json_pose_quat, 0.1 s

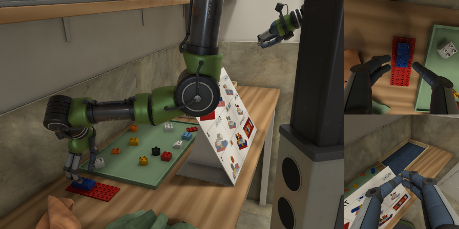R 480 -87 372, 78 26 -56, 28 -96 -6, 0, tips 0 -6 146, 12 7 147, -12 7 147. L 241 571 62, 7 11 -99, 84 -53 0, 46, tips 0 32 145, 12 -31 147, -12 -30 147. Base. Camera -543 403 544, 92 -13 -38, -16 -99 -4
{"right": {"position": [0.480, -0.087, 0.372], "rotation": [0.092, -0.877, -0.110, -0.459], "gripper": 0.000, "thumb": [0.000, -0.006, 0.146], "index": [0.012, 0.007, 0.147], "middle": [-0.012, 0.007, 0.147]}, "left": {"position": [0.241, 0.571, 0.062], "rotation": [0.033, -0.874, -0.481, -0.057], "gripper": 0.046, "thumb": [0.000, 0.032, 0.145], "index": [0.012, -0.031, 0.147], "middle": [-0.012, -0.030, 0.147]}, "base": [0.000, 0.000, 0.000]}

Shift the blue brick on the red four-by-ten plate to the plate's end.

{"right": {"thumb": [0.000, 0.010, 0.137], "index": [0.012, -0.006, 0.141], "middle": [-0.012, -0.006, 0.141]}, "left": {"position": [0.260, 0.562, 0.062], "rotation": [0.033, -0.880, -0.470, -0.057], "gripper": 0.045, "middle": [-0.012, -0.031, 0.147]}, "base": [-0.003, 0.002, 0.018]}
